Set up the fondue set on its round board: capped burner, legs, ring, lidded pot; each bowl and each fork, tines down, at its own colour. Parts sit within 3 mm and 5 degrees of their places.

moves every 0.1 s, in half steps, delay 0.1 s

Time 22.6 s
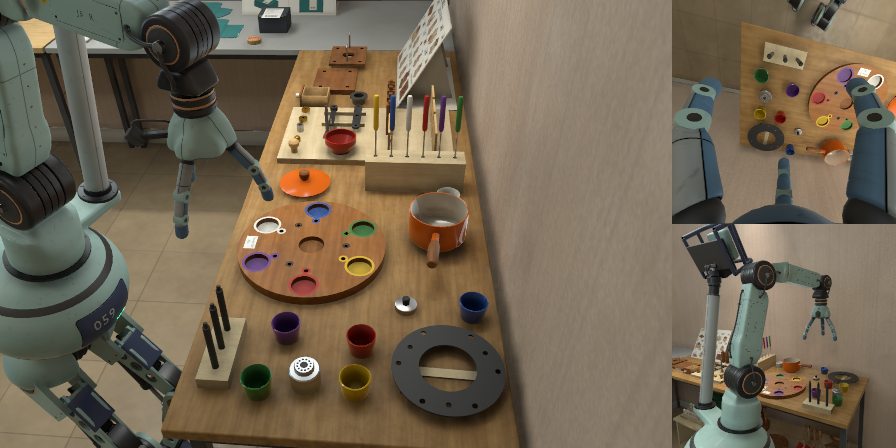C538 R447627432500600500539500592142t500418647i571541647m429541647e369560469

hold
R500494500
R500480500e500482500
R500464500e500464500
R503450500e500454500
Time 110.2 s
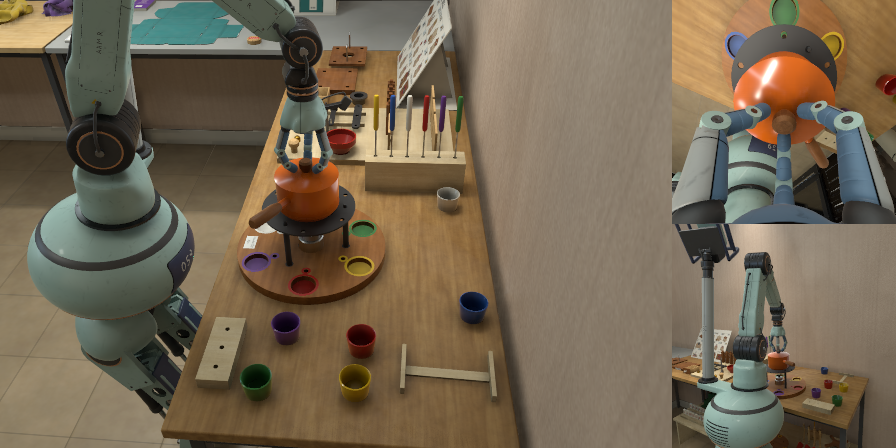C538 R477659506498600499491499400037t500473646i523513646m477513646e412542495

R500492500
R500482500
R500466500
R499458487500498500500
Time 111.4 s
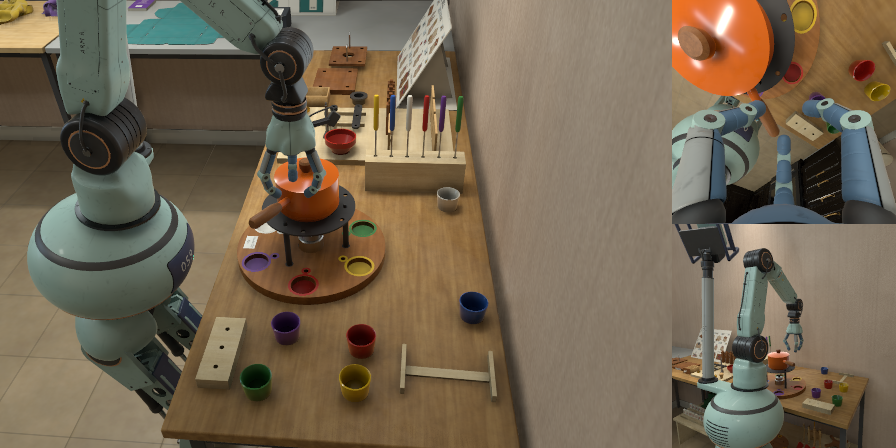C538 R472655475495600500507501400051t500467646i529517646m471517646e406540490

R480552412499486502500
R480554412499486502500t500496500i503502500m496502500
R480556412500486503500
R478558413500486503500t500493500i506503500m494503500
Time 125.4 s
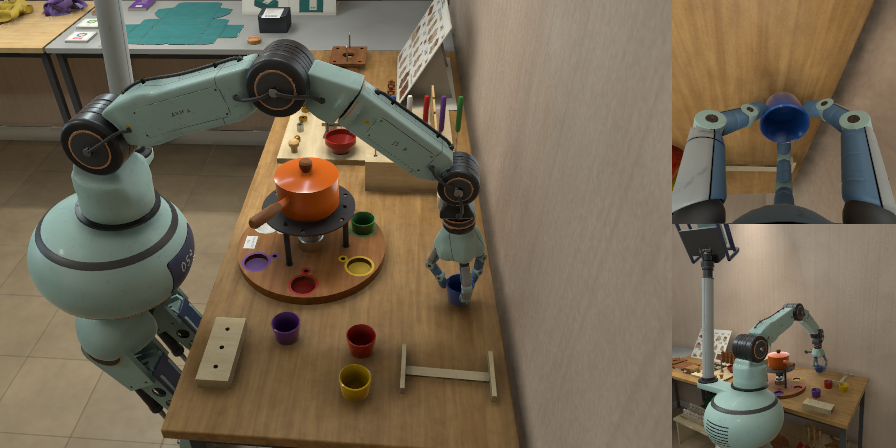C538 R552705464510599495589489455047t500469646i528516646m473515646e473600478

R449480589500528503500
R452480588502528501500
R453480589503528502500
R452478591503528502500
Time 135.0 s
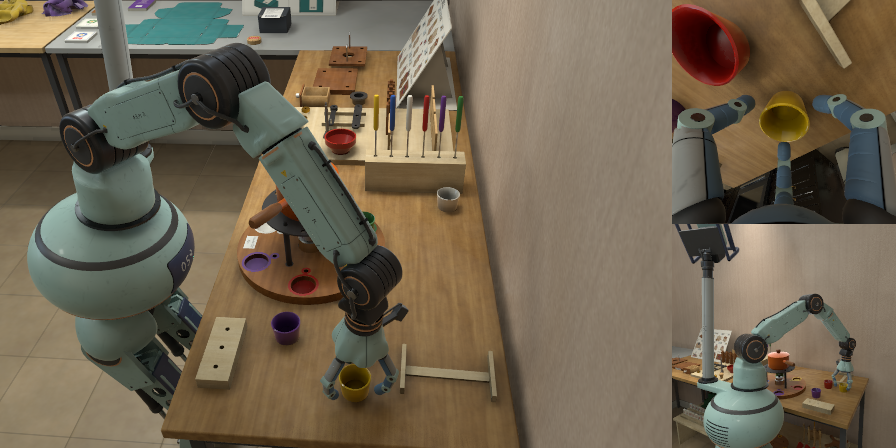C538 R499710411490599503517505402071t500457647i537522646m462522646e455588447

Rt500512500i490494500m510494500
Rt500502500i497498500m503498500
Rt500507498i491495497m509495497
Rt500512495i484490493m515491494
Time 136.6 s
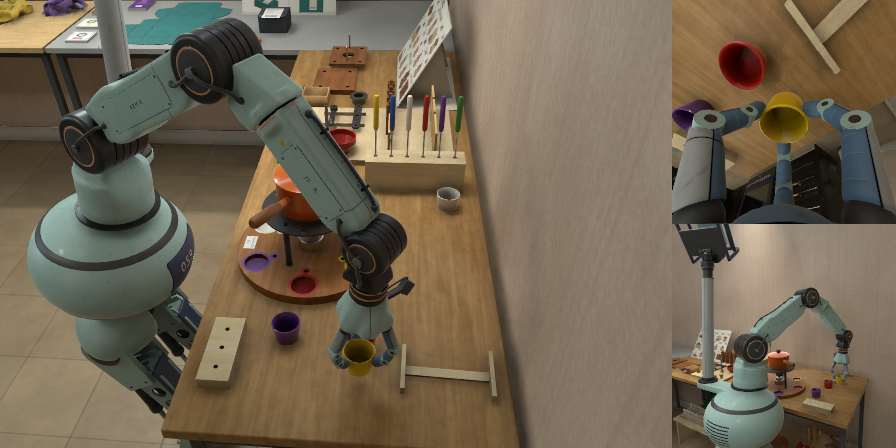C538 R502697418490599503513505401047t500469646i528516646m473515646e453581452

R523466598502508501500
R517480603502510501500
R510496603502510501500
R504510604500508500500
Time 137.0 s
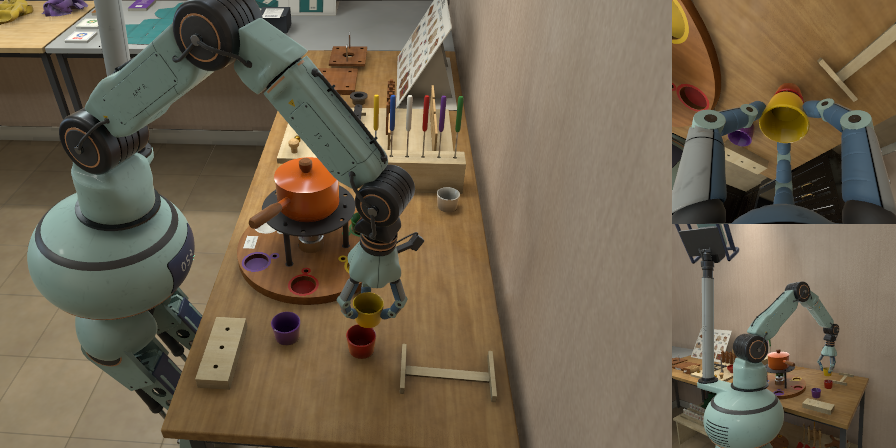C538 R506691439490599504506505400047t500469646i528516646m473515646e453573464

R500518603500508500500
R497522604502510501500
R498524602502510501500i482487492m517491493
R498526602502510501500
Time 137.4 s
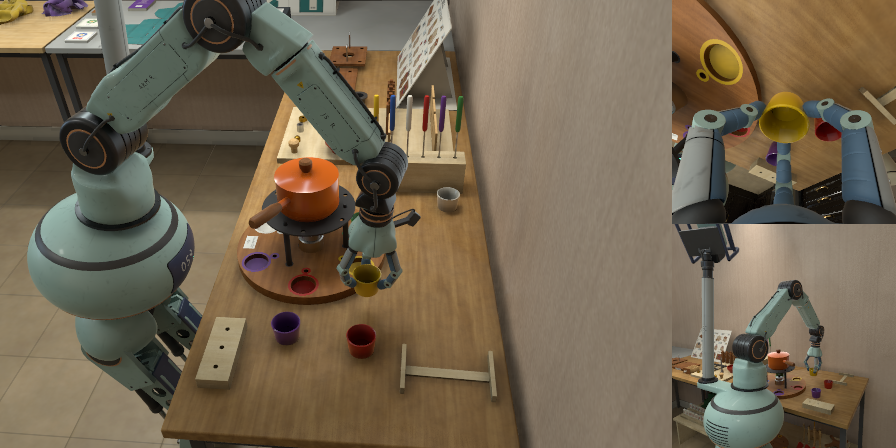C538 R506695462490599505499505400047t500469646i528516646m473515646e455571474

R498526599503508500500
R496524591503508500500
R496518571500506500500
R496514546500504500500
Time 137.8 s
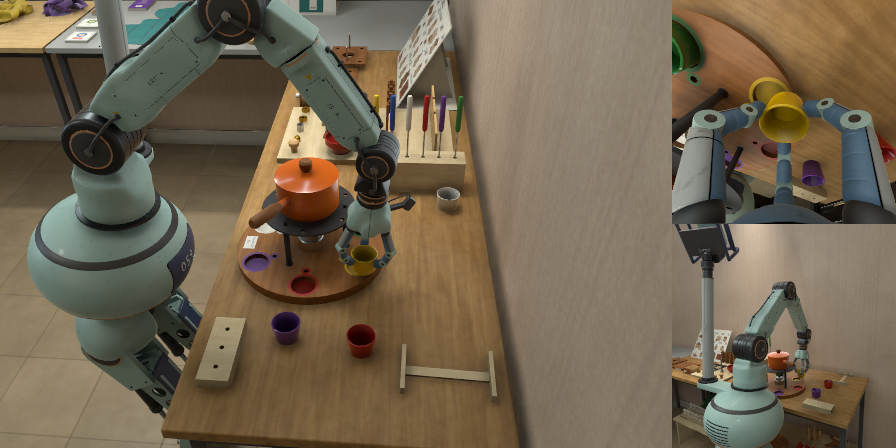C538 R505701484490599506492505400047t500469646i528516646m474516645e457571486

R497508522
hold
hold
hold
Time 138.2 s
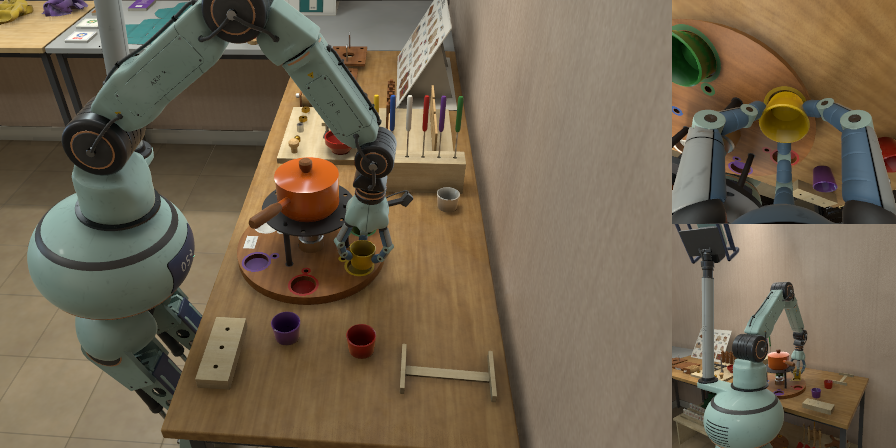C538 R505702487490599506491505401047t500469646i528516646m474516645e458572487

R494508498501502498500
R488516499502502497500
R490518500
R497516500
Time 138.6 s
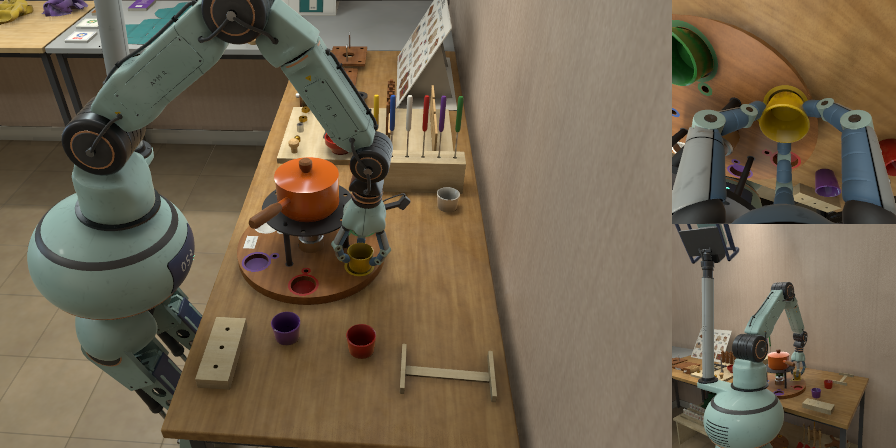C538 R504704486491599507491506401047t500469646i528516646m474516645e458572487

R500518500
R500516500
R500508500
hold
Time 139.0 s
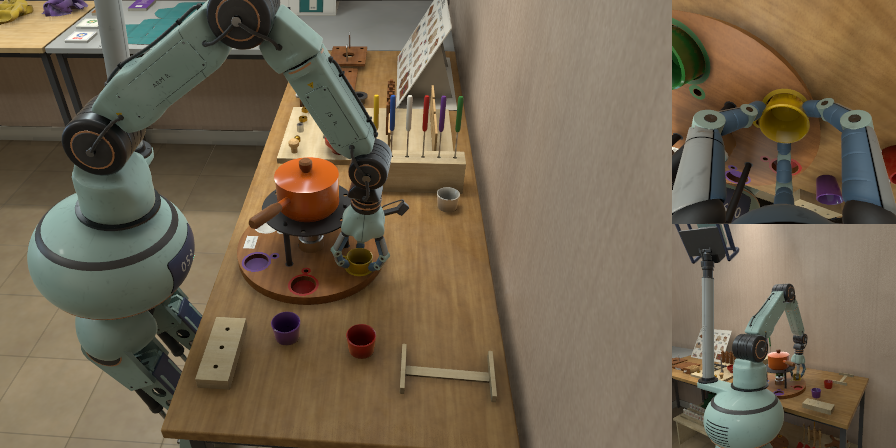C538 R503708486491599507491506401047t500469646i528516645m474515645e460574486

hold
R500502500t500508498i491494497m508495497
Rt500501500i499500500m501500500
Rt500498500i502501500m498501500
Rt500496500i503502500m497502500
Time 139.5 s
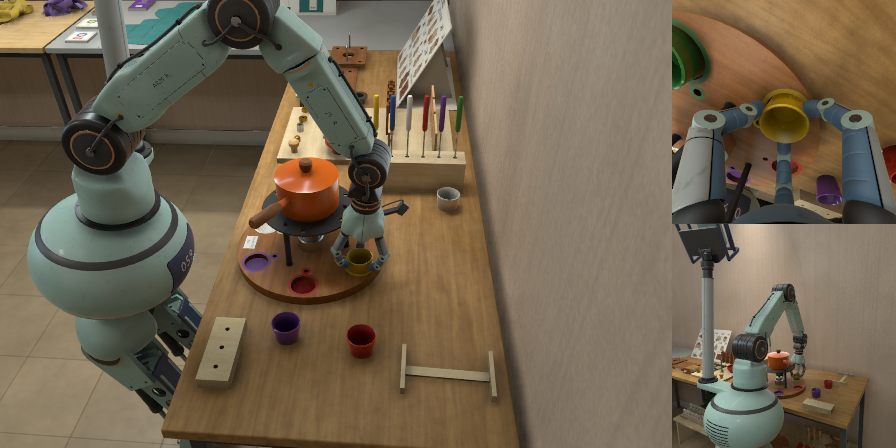C538 R503708487491599507491506401049t500467646i529516646m472516646e460574486

Rt500494500i505503500m495503500
Rt500494500i505503501m495503501
Ri503502501
Rm497501501
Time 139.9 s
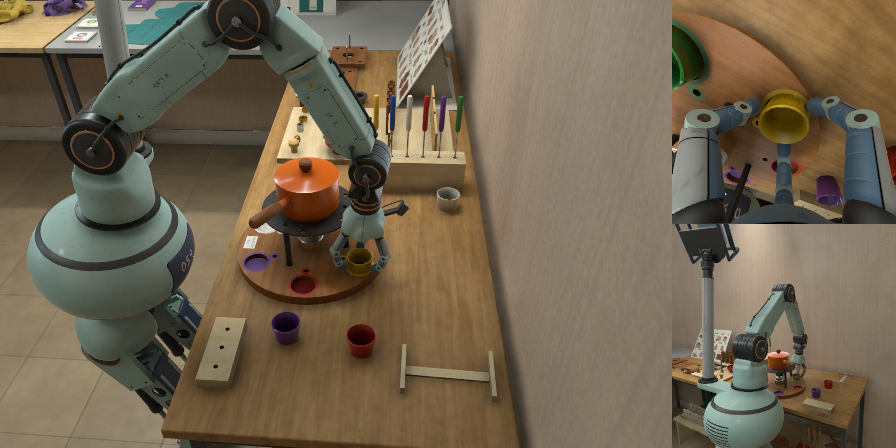C538 R503708486491599507491506401062t500460646i534520647m467519646e460574486

R500498500t500497500i503502500m496502500
R503494500
R504484498
R506470495m499501500
R511462488
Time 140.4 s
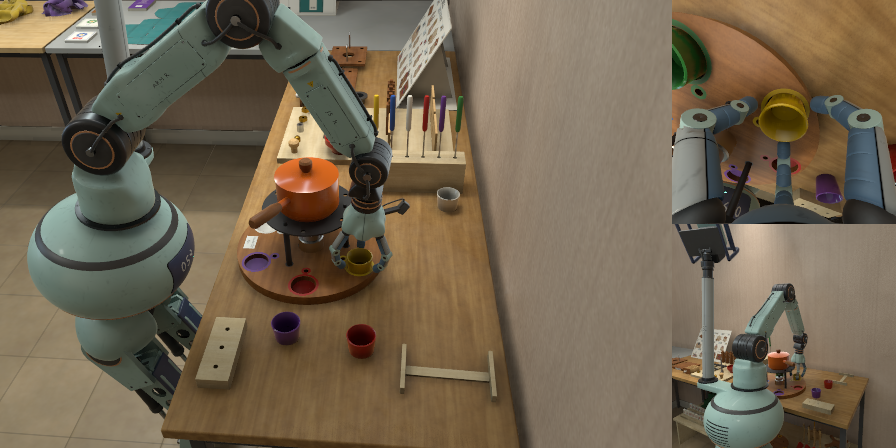C538 R504705486491599507491506401069t500458646i537521647m463521646e458572486

R515462479
R515470459
R503484434
R493494414
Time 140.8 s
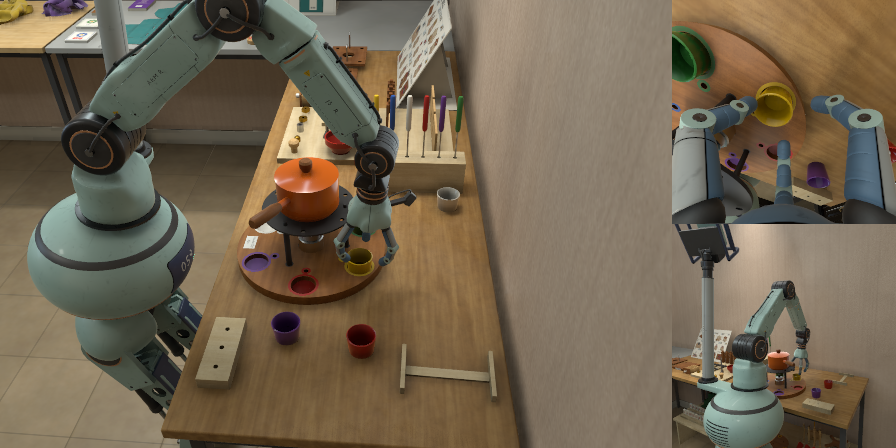C538 R507699481491599507491506401069t500458646i537521647m463521646e456570484

R489498399
R487498390
R490494390
R494490392497500500500t500496500i503502500m497502500
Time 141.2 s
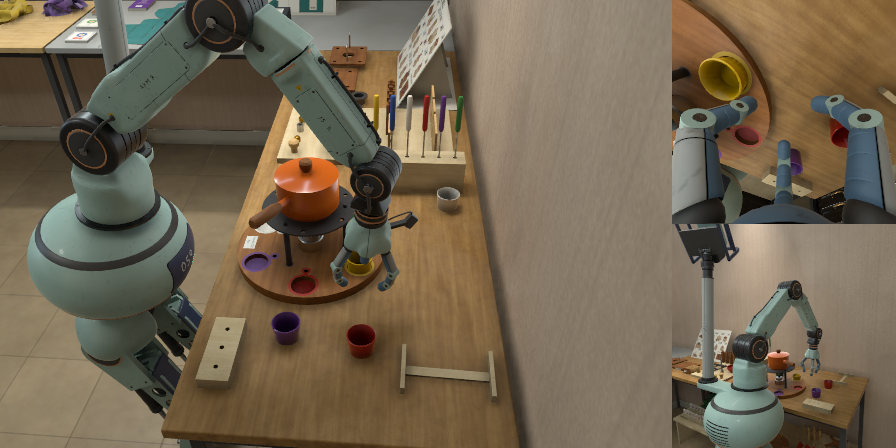C538 R505698460491599508491507401069t500458646i537521647m463521646e455571474

R494492398
R496496413
R497502439498500499500
R497504466
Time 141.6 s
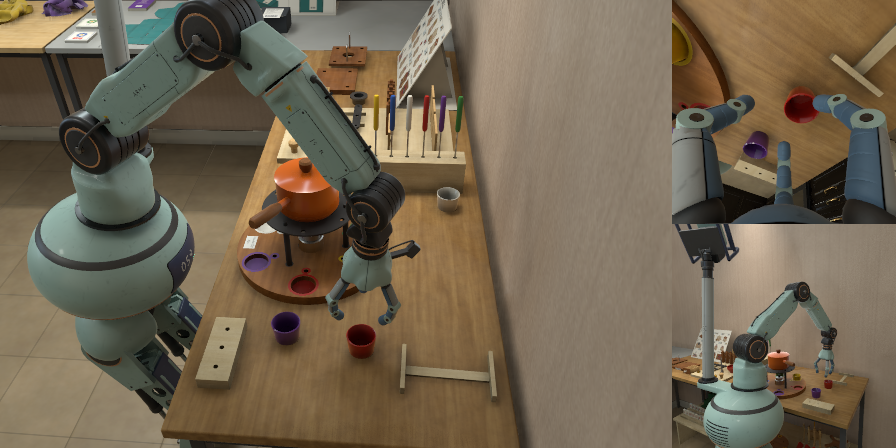C538 R503696439491599507491506401075t500454646i539523646m461523646e453574463

R499502487
hold
R500500500
hold
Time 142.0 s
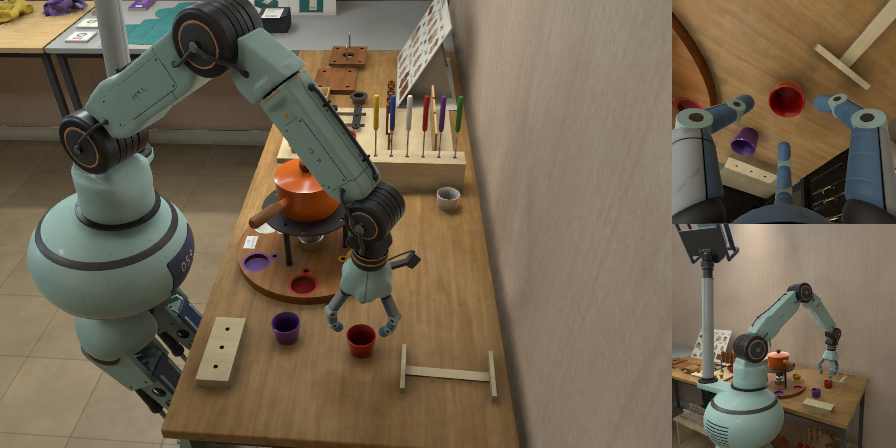C538 R503696434492599507491506401076t500454646i540523646m461523646e453575461

R500508500
R497524500
R497540500499500502500
R498552499
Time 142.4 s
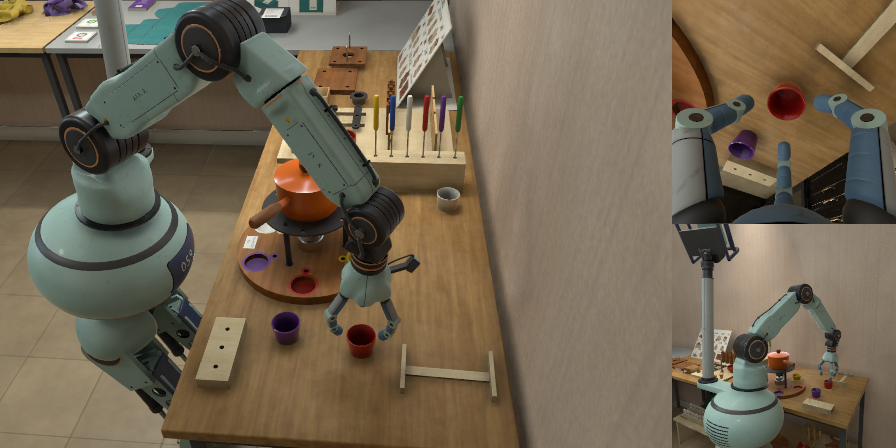C538 R503700434491599506491506401076t500454646i540523646m461523646e454576461

R498552499
R497540500498498499500
R500524500
hold
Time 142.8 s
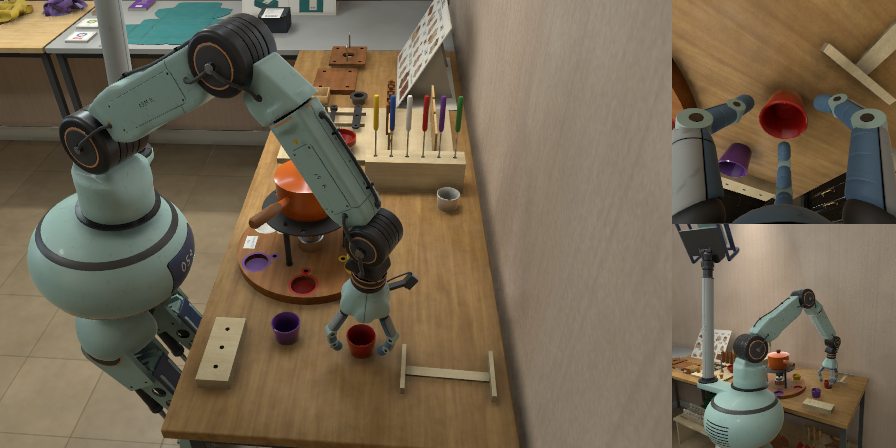C538 R502710434491599505491505400076t500454646i540523646m461523646e458582459

hold
R500500500t500506500i495497500m505497500
Rt500512500i490494500m510494500
Rt500512500i490494500m510494500
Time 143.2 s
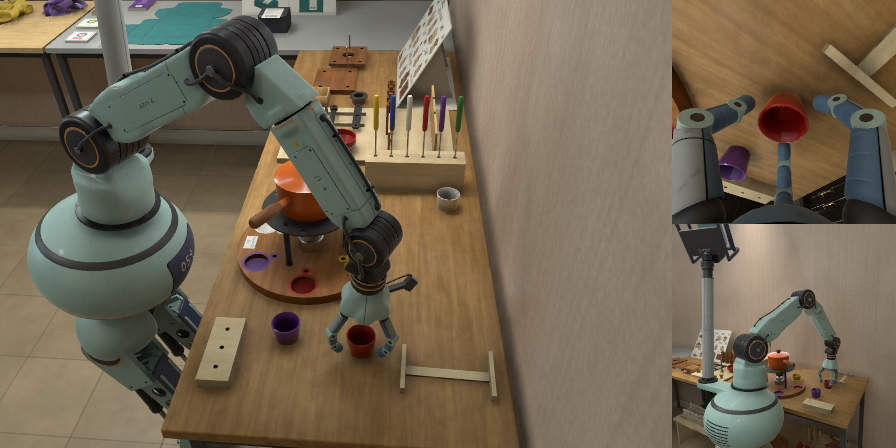C538 R503710434491599505491505400070t500457646i538522647m463522646e458583459

Rt500511500i490494500m510494500
Rt500502500i497498500m503498500
Rt500506498i491495497m508495497
Rt500512496i484490494m515491494
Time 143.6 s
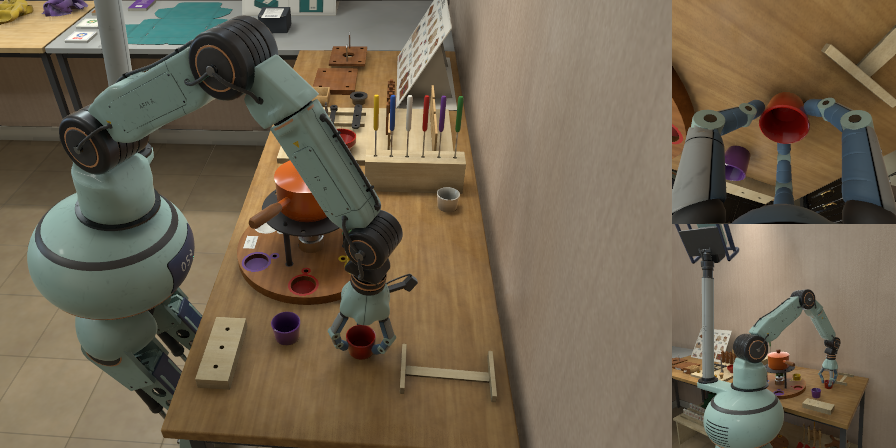C538 R502710434491599505491505400051t500467647i530517647m471516647e458583459

Rt500516495i480488492m519489492
Rt500515495i481489492m518490493
hold
Rm517490493
hold
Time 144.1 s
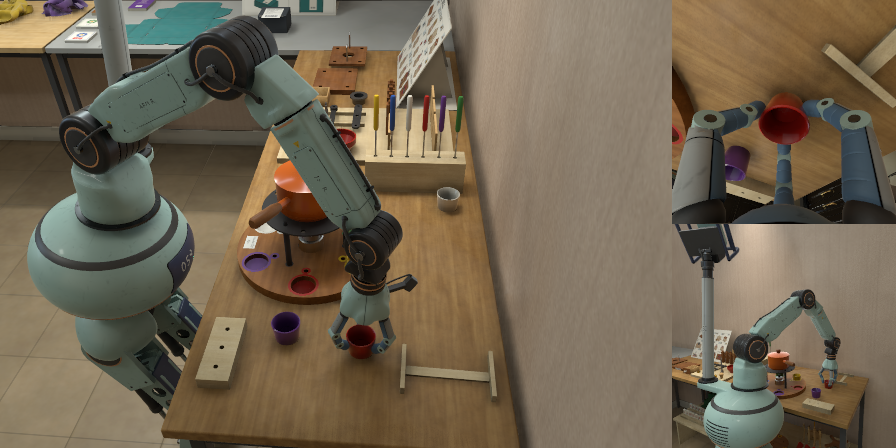C538 R502710434491599505491505400047t500468646i528516646m473515646e458583459

hold
R498488503500504500500
R493476510500510500500
R482474522500520500500
R470478532498528499500
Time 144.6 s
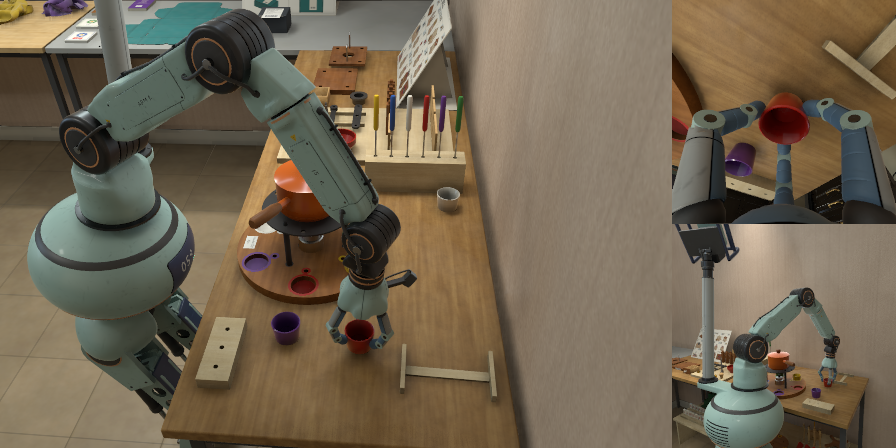C538 R501707436492599506483504401047t500468646i528516646m473515646e456579460

R464480540498534499500
R463482545501536498500
R465486546501536498500
R465486546500538500500
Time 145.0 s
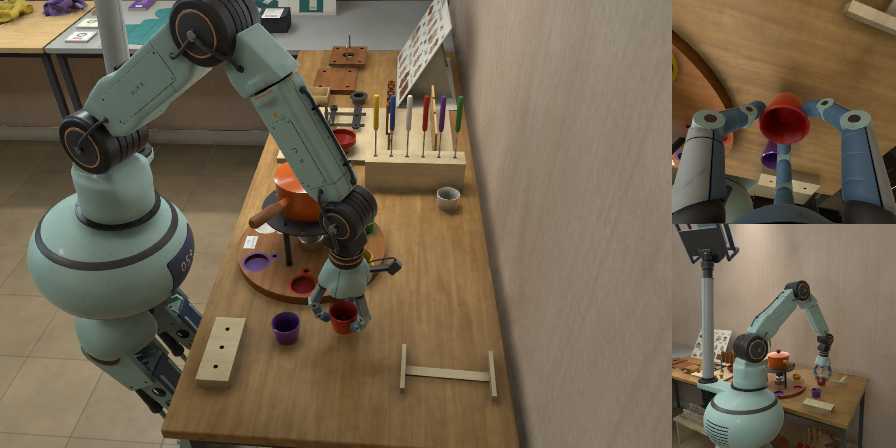C538 R494703444495600507462504408047t500468646i528516646m473515646e452572464

R465486549500538500500
R467488550501538498500
R465490549503536500500
R467494550502536501500
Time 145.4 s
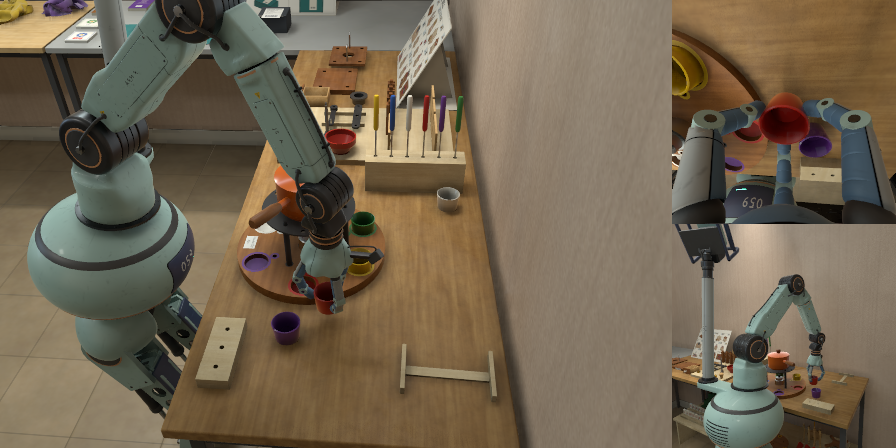C538 R486701455498600508437505423047t500468646i528516646m473515646e447565469

R465498549502538501500
R465502549503538500500
R465508546503534500500
R467510543503532500500
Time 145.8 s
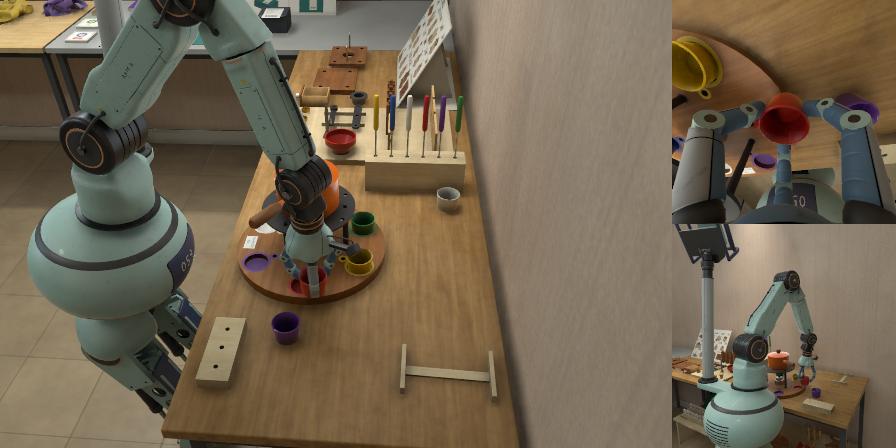C538 R479700466501600509418506443047t500468646i528516646m473515646e444560474

R476512534503526500500
R487510522502518501500
R493506510
hold
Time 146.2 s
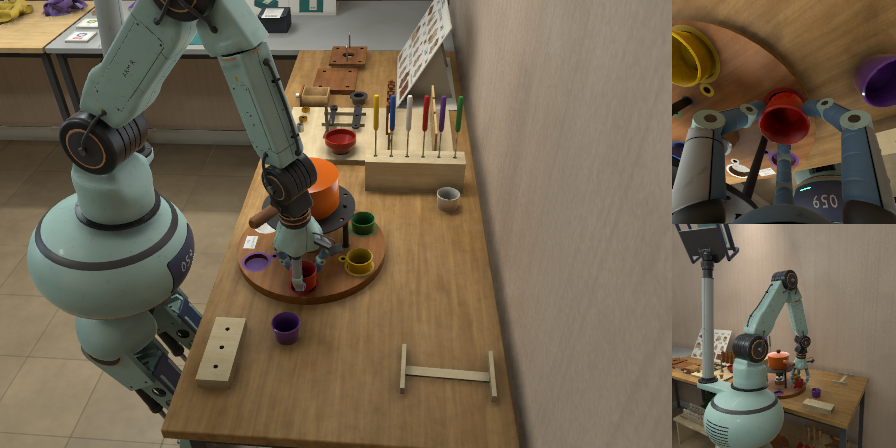C538 R474703472502599510409506458047t500468646i528516646m473515646e443559477

R500500500
hold
hold
R499506504499500502500
R500514510498500503500
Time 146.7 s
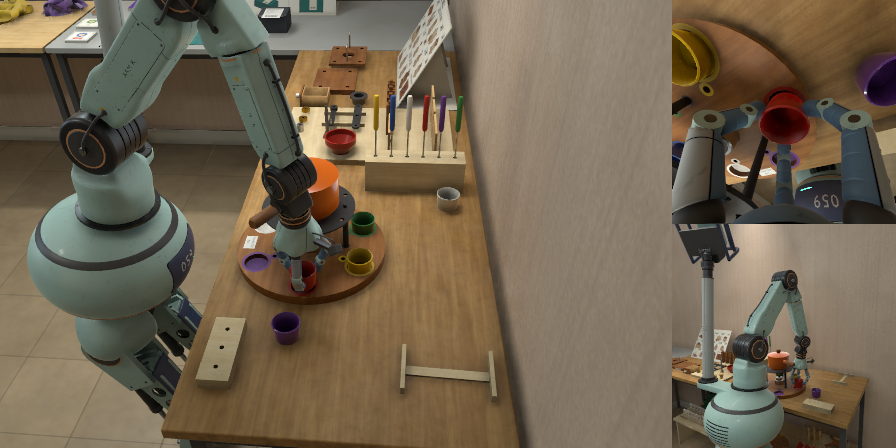C538 R474703472501599510409505458047t500468646i528516646m473515646e444560477

R500516507
R500516503497500500500
R500516500
R500516500
